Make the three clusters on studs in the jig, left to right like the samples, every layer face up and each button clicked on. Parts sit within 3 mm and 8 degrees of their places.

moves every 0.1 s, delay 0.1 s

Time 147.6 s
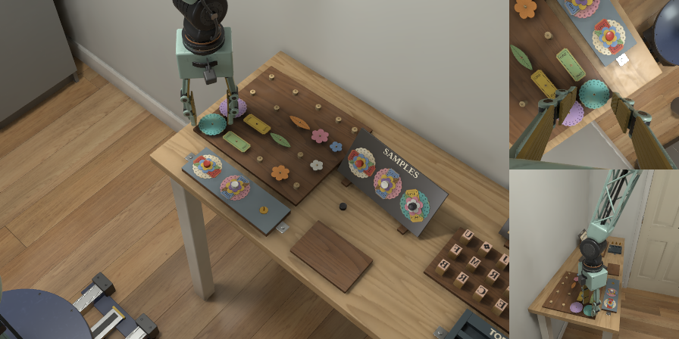C555 R470785488500600500400500496076e430592461

R499510499
R500507500
R500504500
hold
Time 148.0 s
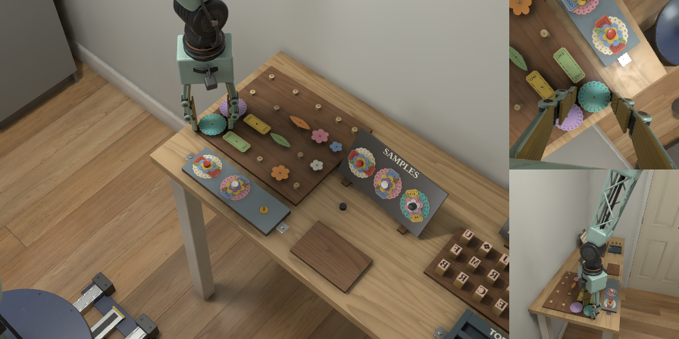C555 R470789488500600500400500496076e432595462

R500500500500500500490
hold
hold
hold
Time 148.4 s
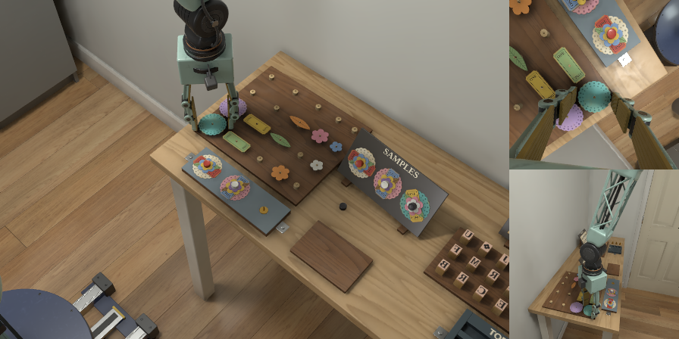C555 R470789488500600500400500496076e432595462

hold
hold
hold
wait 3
R500496500500500500496
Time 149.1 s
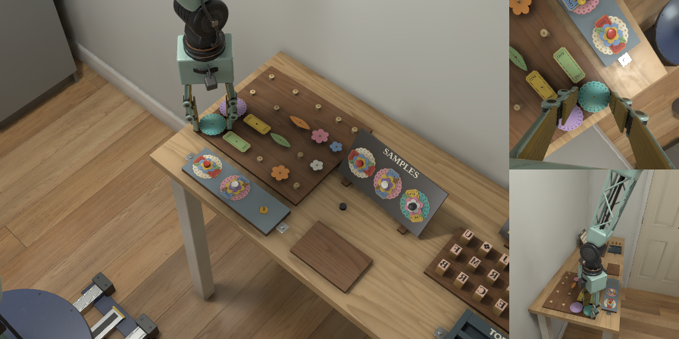C555 R470789488500600500400500496068e432595462

R500492500
R500486499
R501485497
R505489489500499500500
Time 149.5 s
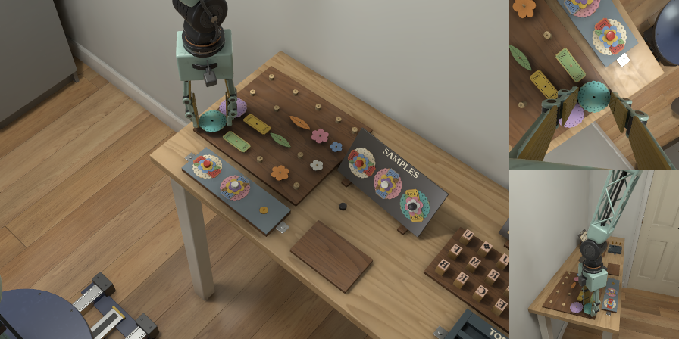C555 R470785488500600500400500496068e431593461

R511495480500497500500
R517499467500496501500
R521499457500496501500
R524500452500495500500
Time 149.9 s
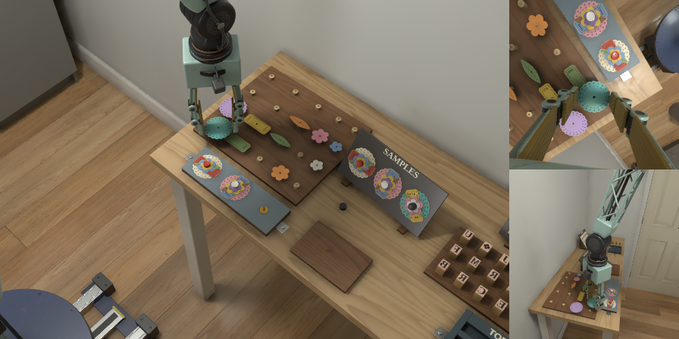C555 R475782477499600500400499491068e433590455

R525500451499494499500
R524500451499495499500
R524500450498495499500
R525501450498494499500
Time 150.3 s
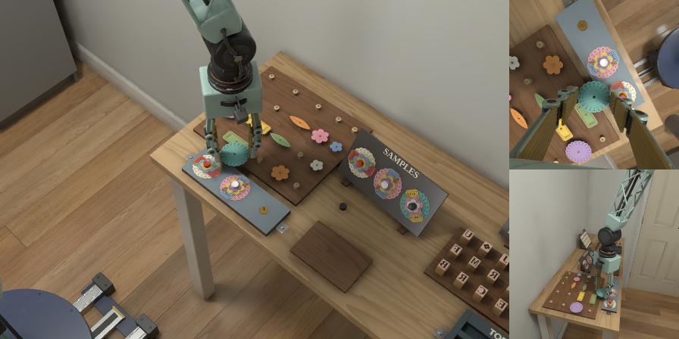C555 R485782457499600501401500484068e441590439

R525502451498494499500
R524503453499495500500
R522505455499495500500
R518507463499496499500
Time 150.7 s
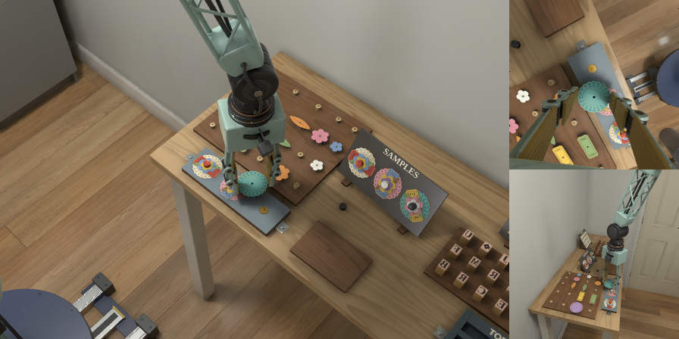C555 R495783437499600501403499476068e447591424

R514507472498497498500
R508505484
R504503493498499499500
R501501498
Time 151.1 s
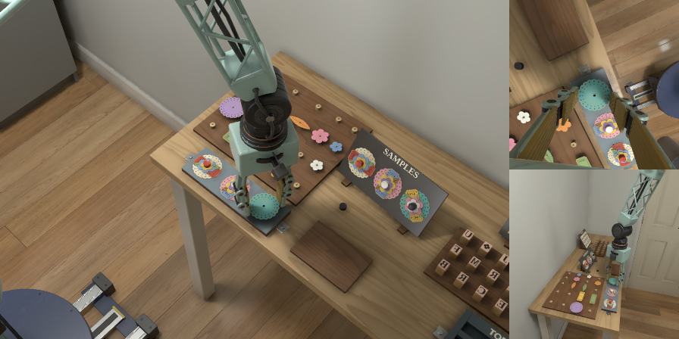C555 R501786426500600501404500472068e452594415

hold
hold
R500502501
R500504502
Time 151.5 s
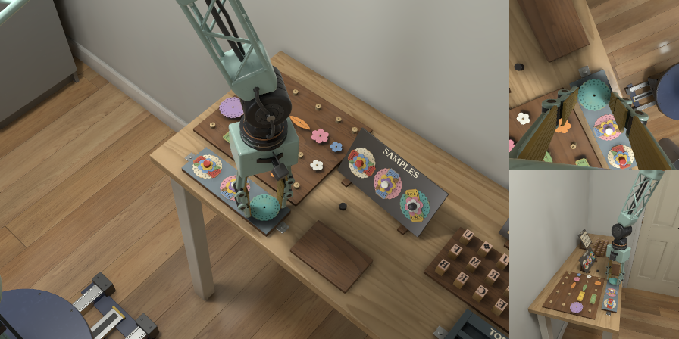C555 R501786426500600500404500471068e452594416

R499506502
R499507502
R499508502
R499509501
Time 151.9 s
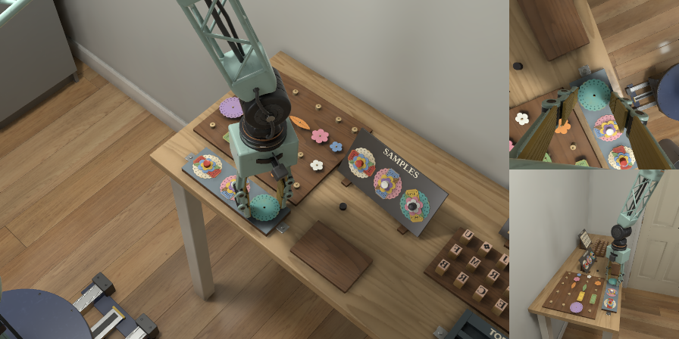C555 R501787426501600499404500472069e452595416

hold
hold
R499506501
hold
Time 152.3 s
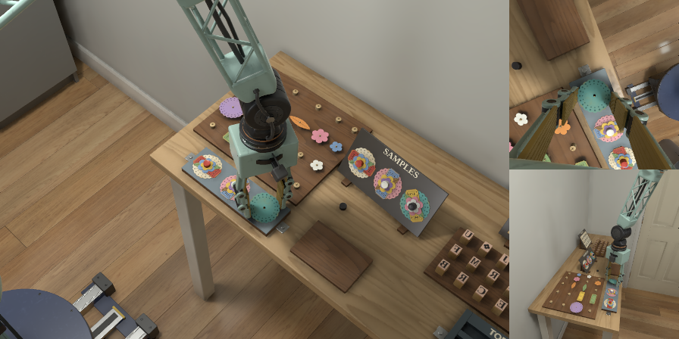C555 R501788427500600499404500471068e453596417

hold
R499502501
R499499501
R500497501
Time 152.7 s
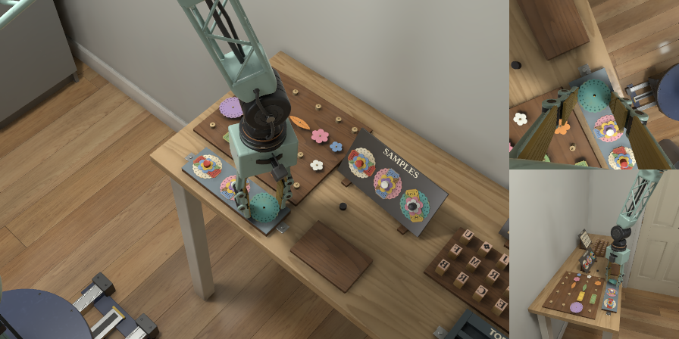C555 R500788427500600499404500471068e453596417

hold
R501502500
R500505500
R500505500
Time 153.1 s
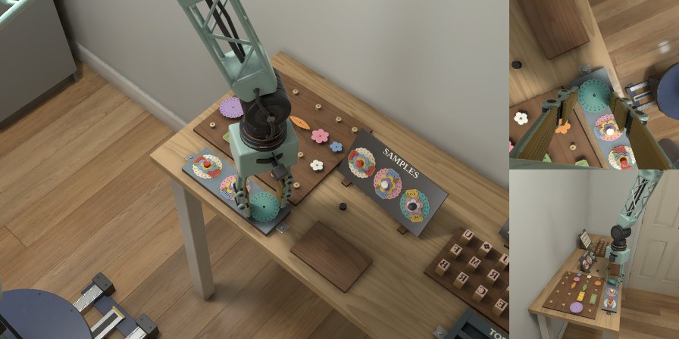C555 R500788427500600500404500472068e453596417

R500503500
R500503500
hold
hold
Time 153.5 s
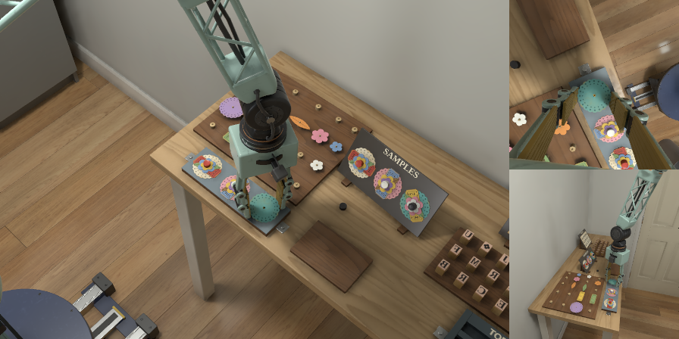C555 R500789427500600499404500471068e453597417

hold
R500501499500500501500
hold
R500500500499500502500
hold
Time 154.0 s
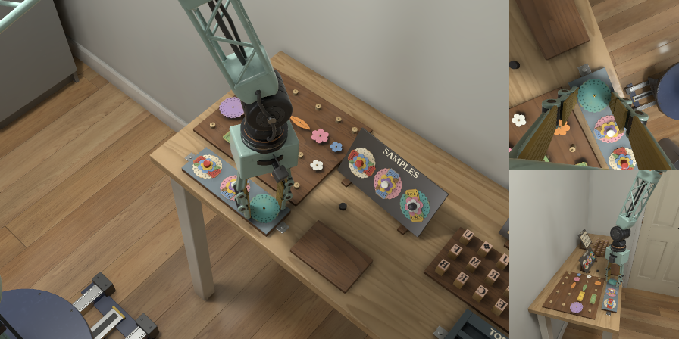C555 R501789427499600499404499472068e453597417

R500500500499500501500
hold
hold
R500500500501500500500
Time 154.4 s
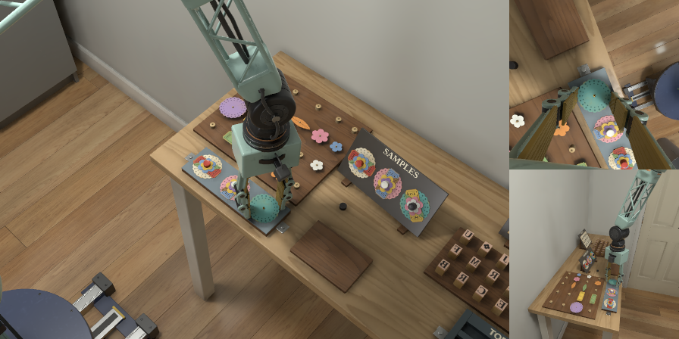C555 R500789427498600498404497472068e454598417

R500500500502500500500
R500500500503500500500
R500500500503500500500
hold
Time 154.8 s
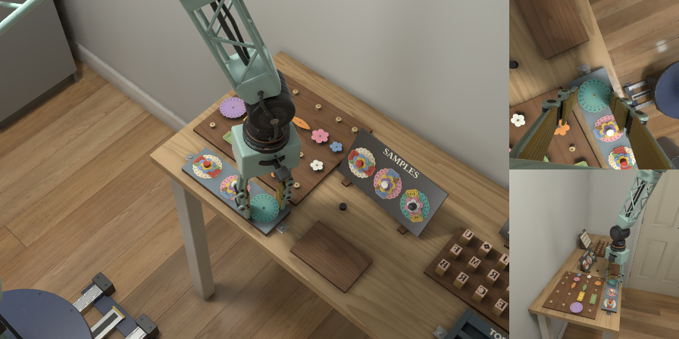C555 R500789427498600500404498471068e454597416

hold
hold
R500501500501500500510
R500501501501500500506
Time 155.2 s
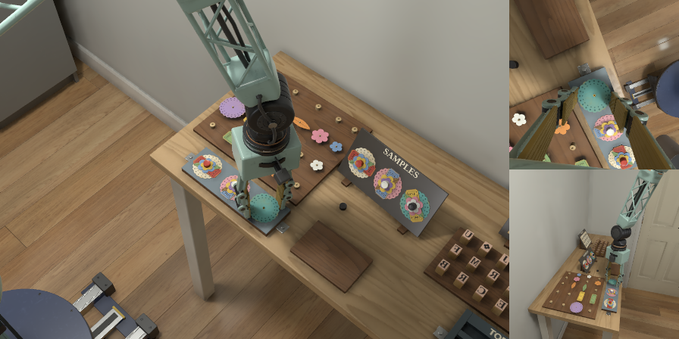C555 R500789427498600502404498471068e454597415

hold
hold
hold
hold
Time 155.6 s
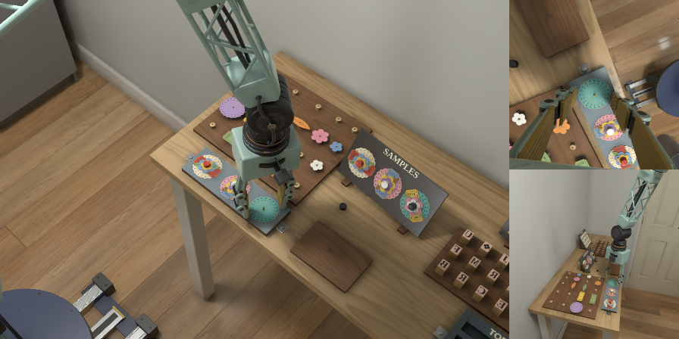C555 R500789427498600503404499471074e454597415

hold
hold
R500496500
R500491500
R500486500
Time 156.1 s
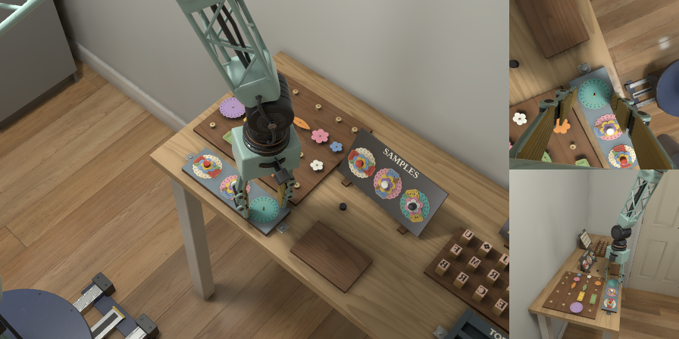C555 R500788427498600503404499471074e454597415

R500484502500499500464
R499488511500497500500
R498494521500495500500
R498499533499492500500
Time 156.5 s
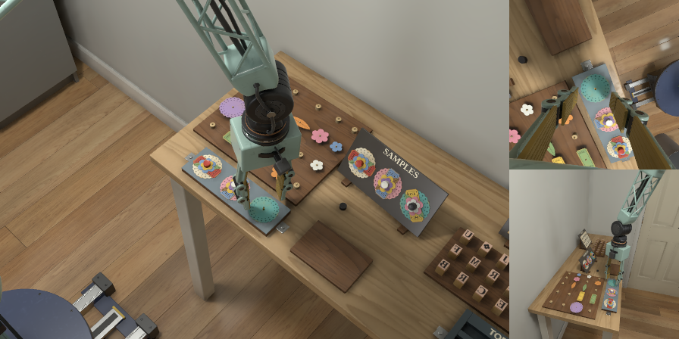C555 R500783430498600503405499469063e451593415

R498500541499490500500
R498500547500488499500
R498501548500488499500
R497500548500488499500
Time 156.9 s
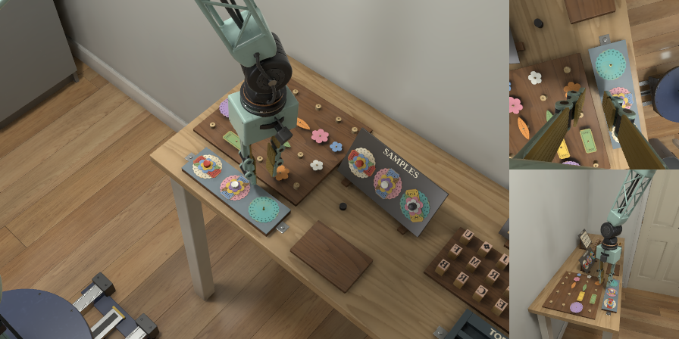C555 R499783447498600501411499455038e448594427

R497500549500487499500
R497499548501487500500
R498499548501488500500
R498500547501488499500
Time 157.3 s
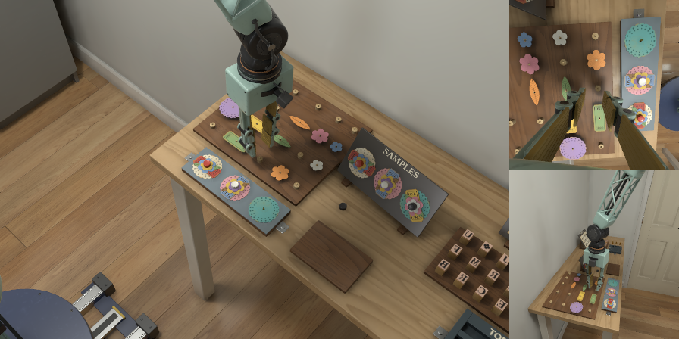C555 R498782468499600500421499439038e445596441

R498501544501489499500
R498500536501491499500
R499500527501493500500
R499500516
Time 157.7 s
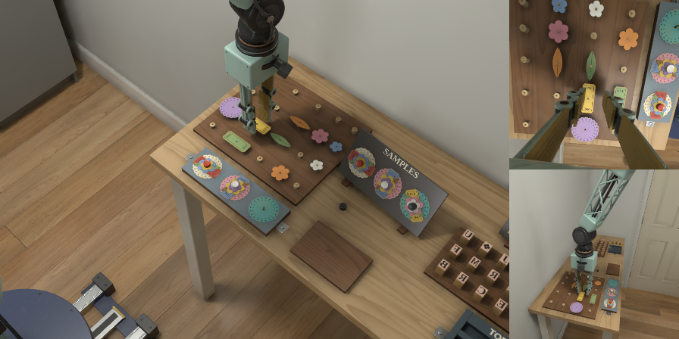C555 R497783485500600499430499428038e441599453

R500500508502498500500
hold
hold
hold
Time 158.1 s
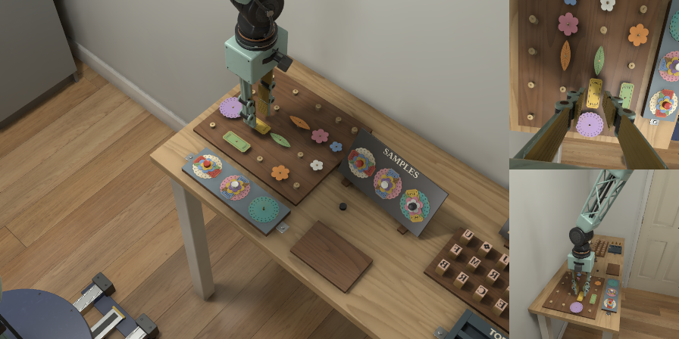C555 R497782488500600500433500426038e441600455

R500502500
R500504500
R500508500
R500511500
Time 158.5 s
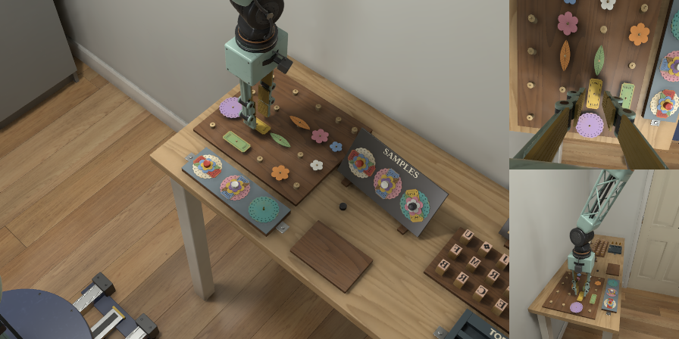C555 R497784488500600500432500426038e441600455

R500512500
R500510500
R500506500
R500504500
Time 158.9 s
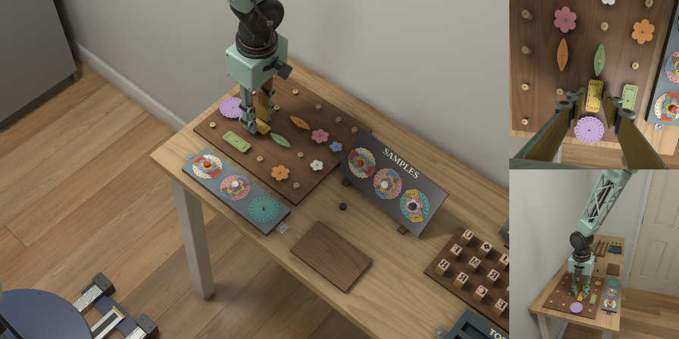C555 R497788488499600500432500426038e443603456

hold
hold
R500500500500500500488
hold
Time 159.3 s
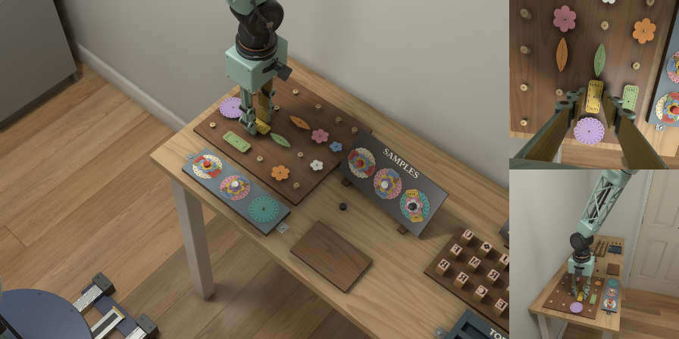C555 R497789488500600500432500426038e443604456

hold
hold
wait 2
R499496500500500500496
R500491500
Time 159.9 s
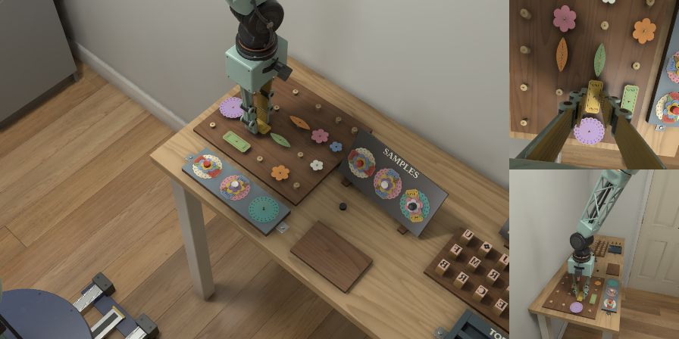C555 R497789488500600500432500426029e443604456

R500486499
R500485497500501500500
R500489489500504500500
R501494480499508500500
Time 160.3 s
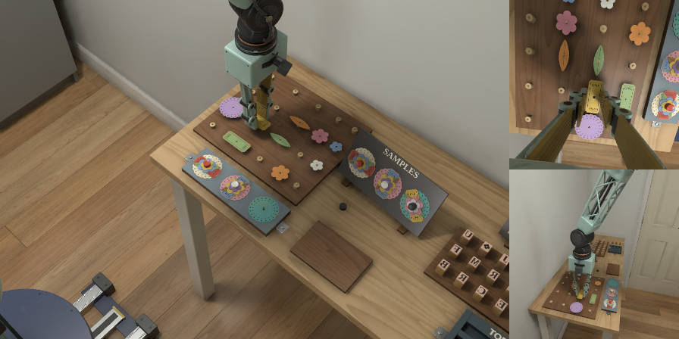C555 R497784487500600501432500427029e441600455

R503498467500512500500
R503500457500515501500
R503500452500517501500
R502501451499518501500
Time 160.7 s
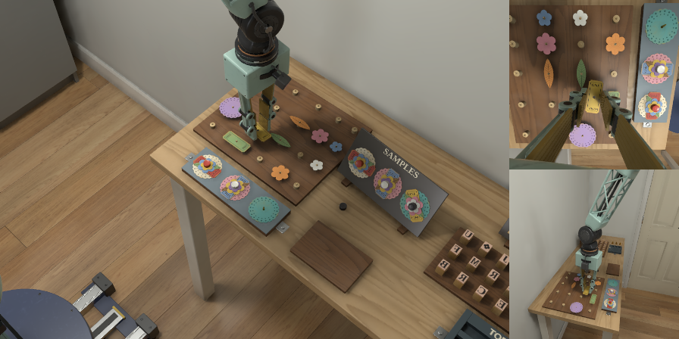C555 R498782475500600501421501438029e443597447

R502500451499518500500
R503500451499518500500
R503500451499518500500
R503501451498517500500
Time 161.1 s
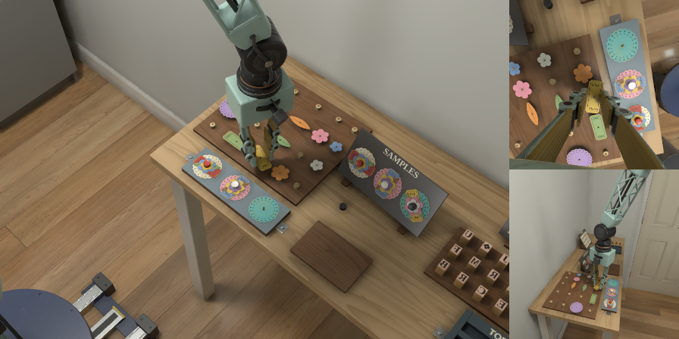C555 R499782454500600502408501461029e446594433

R502503453498517500500
R502505456498516501500
R502508464498513501500
R501508472499510500500
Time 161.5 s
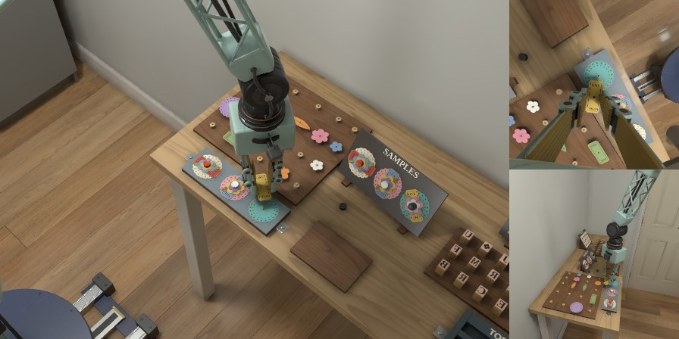C555 R500784434500600501401500485029e450593420

R501505484499506499500
R501502492
R500501498
R500501500499500500500
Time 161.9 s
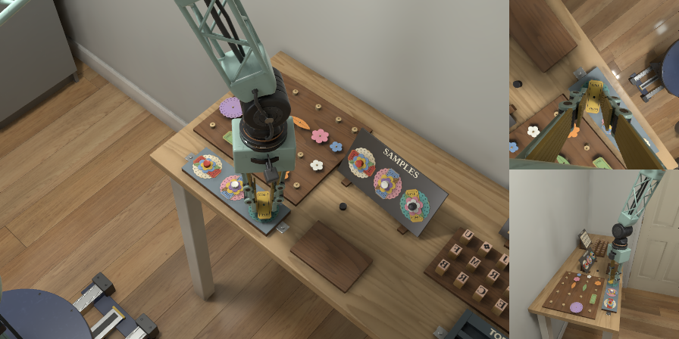C555 R501786426500600501400500495029e452594415

R500500500
hold
hold
R500501500
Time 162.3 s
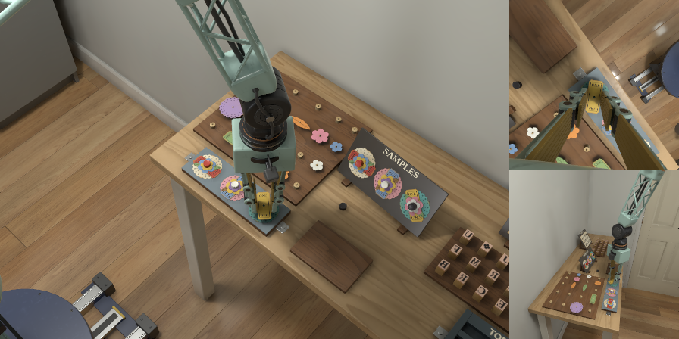C555 R501786426500600500400500495029e452594416

R500503500
R500505500
R500506500
R500505500
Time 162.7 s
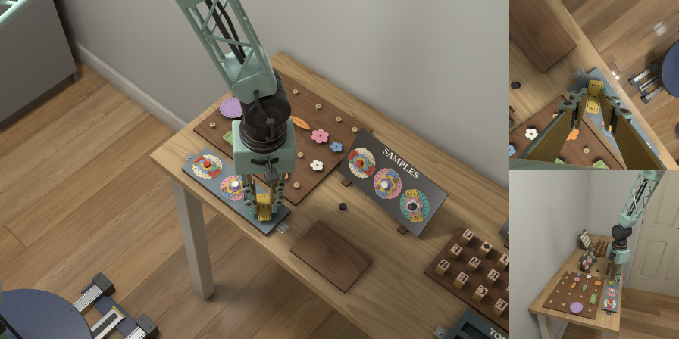C555 R501787426500600500400500495029e452595416

R500504500
hold
hold
R500500500
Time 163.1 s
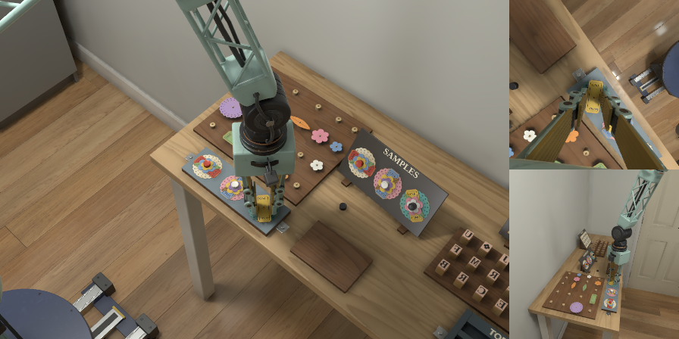C555 R501789426500600500400500495029e453596416

hold
hold
R500500500500500501510
R500500500500500500505
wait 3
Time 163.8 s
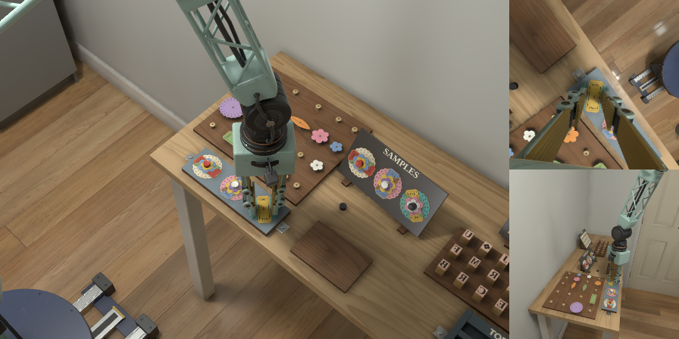C555 R501789426500600500400500495035e453596416

hold
R500496500
R500491500
R500486501
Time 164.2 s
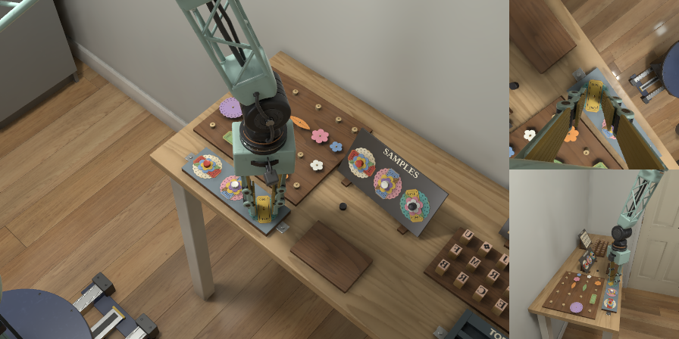C555 R501788426500600500400500495035e453596416

R501484503500499501494
R503489510500496501500
R504495519500491500500
R506499531500486500500
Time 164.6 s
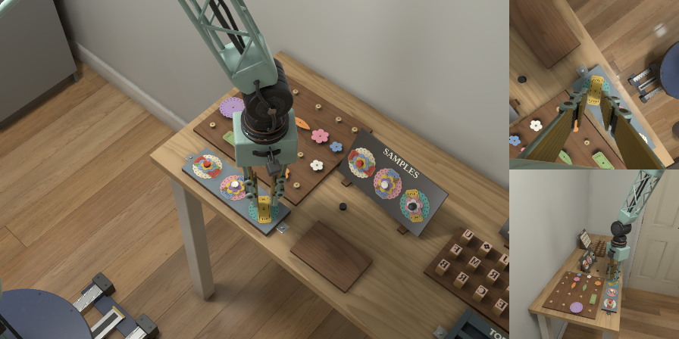C555 R501783429500600500400500491029e450592416

R508499541500481500500
R511500546500479500500
R510501547500479500500
R510500547501479500500
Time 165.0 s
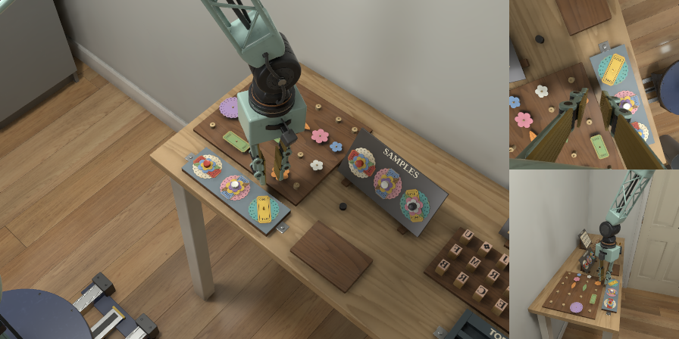C555 R505782446499600499406499465029e449595427

R510500547501479499500
R510500545501479499500
R509501542501480499500
R508500535501484500500
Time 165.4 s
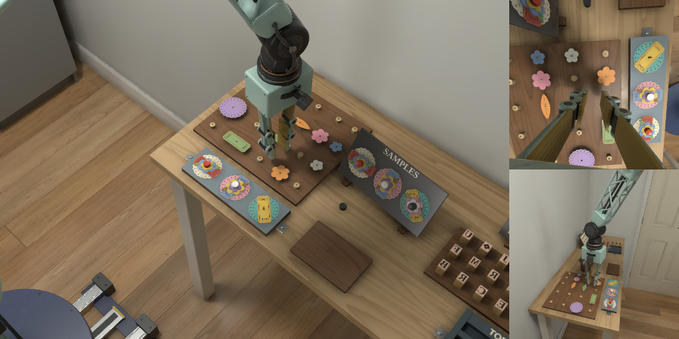C555 R509782465500600499422499438029e448600439

R506501526502488500500
R503501515502493499500
R501500507502497499500
R501499503
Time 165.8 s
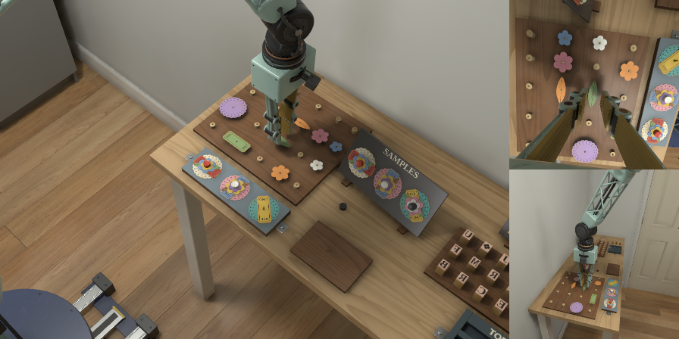C555 R511783475500600499432499426029e448603446

R501500500
hold
R500500500500500500500
R500500500
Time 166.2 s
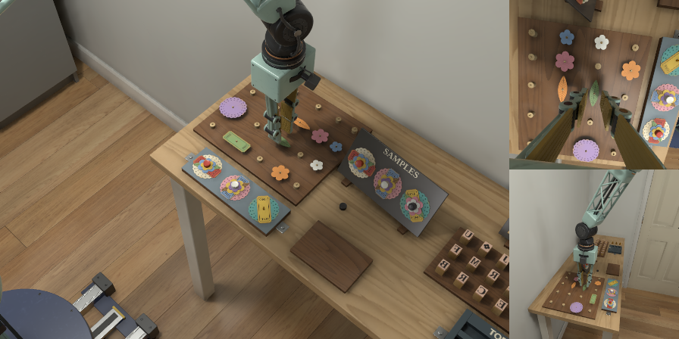C555 R511783475500600500432500426029e448603445

hold
hold
R500501500
R500504500
R500508500
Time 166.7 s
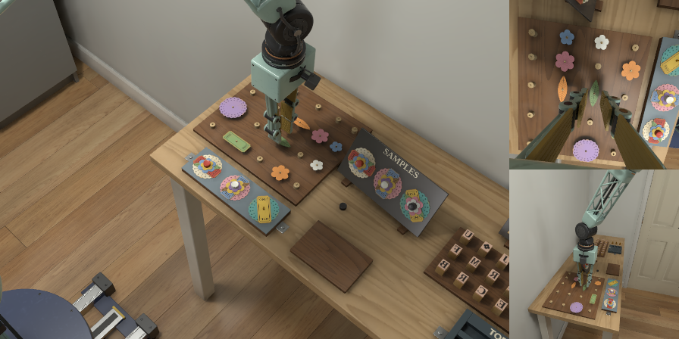C555 R511783475500600500432500426029e448603446

R500511500
R500511500
R500510500
R500507500
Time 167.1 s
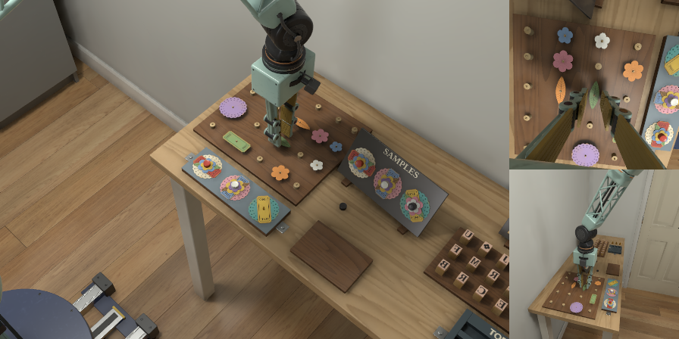C555 R511787475500600500432500426029e450606446

R500504500
R500502500
R500501500500500500489
hold
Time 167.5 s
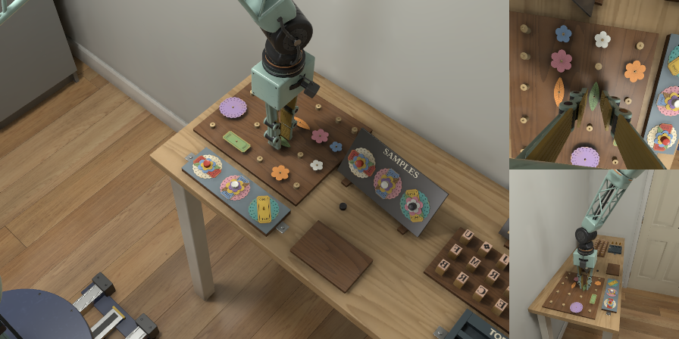C555 R511789475500600500432500426029e450607447

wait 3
R500500500500500500496
hold
hold
R500496500
R500491500
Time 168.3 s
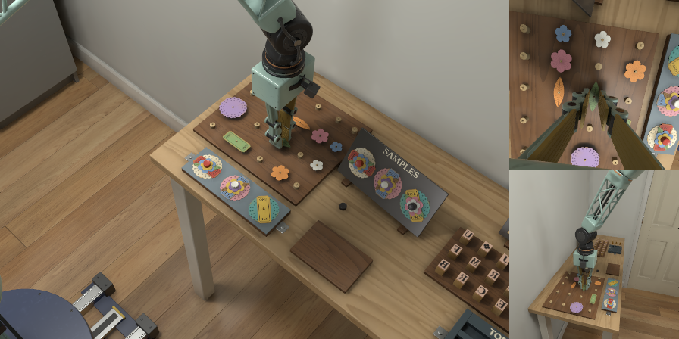C555 R511789475500600500432500426020e450607447

R500486499
R499486497500500500500
R497490490500501500500
R496494481500503500500
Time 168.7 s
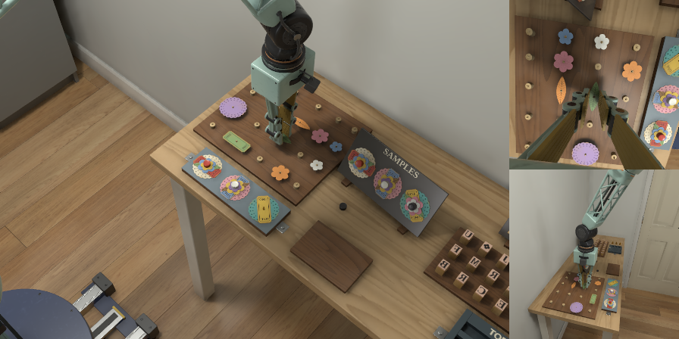C555 R511784474500600500432500426020e449604445

R494498469500504501500
R491500460500505501500
R490500454500506500500
R490499453499507500500
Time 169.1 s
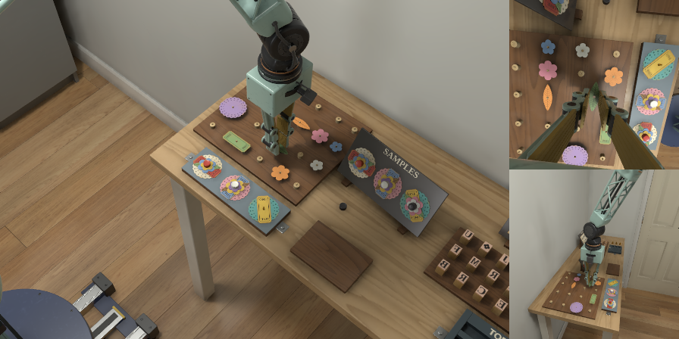C555 R509783463500600501428500430020e449599438

R490500453499506501500
R490502453499506501500
R490503455499506501500
R490504458498506501500
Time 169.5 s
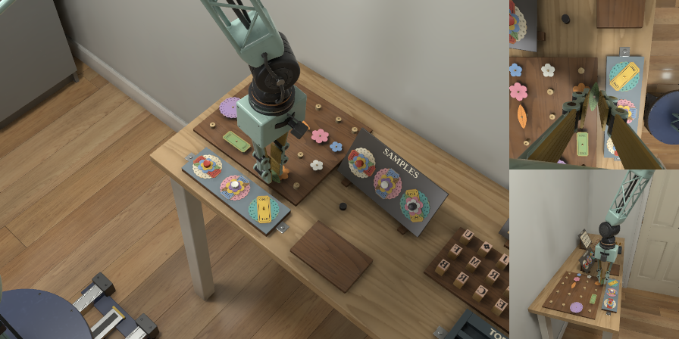C555 R505783443501600501422501437020e450595426

R492507466498505501500
R494507474
R497505485499502500500
R498503492
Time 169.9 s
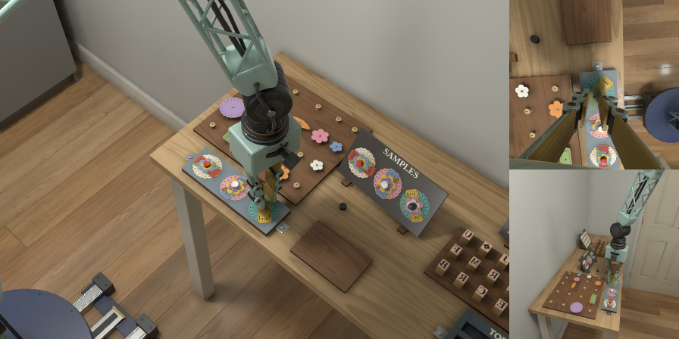C555 R501785428500600501418501442020e451594416

hold
hold
hold
R500501500
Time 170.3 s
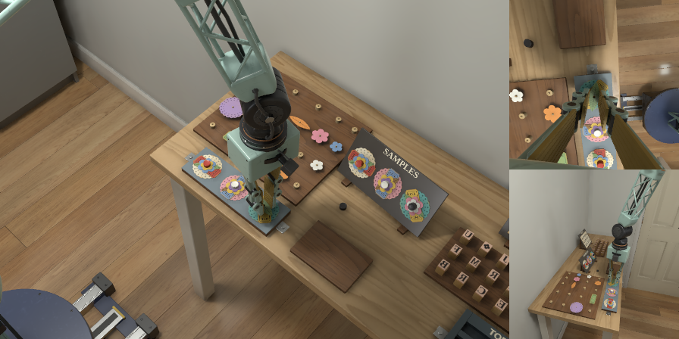C555 R501786426500600500418500443020e452594415

R500503500
R500505500
R500506500
R500505500
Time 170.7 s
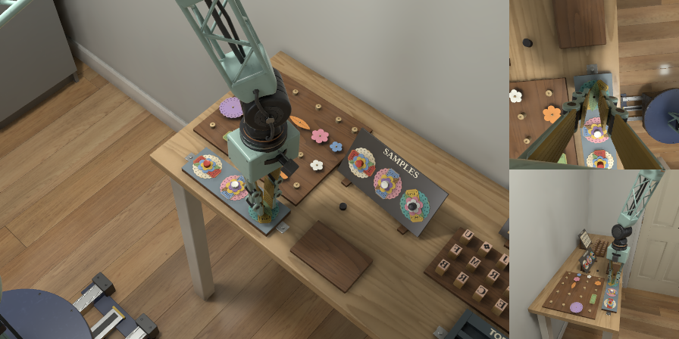C555 R501787426500600500418500443020e452595416

R500503500
hold
R500501500
hold
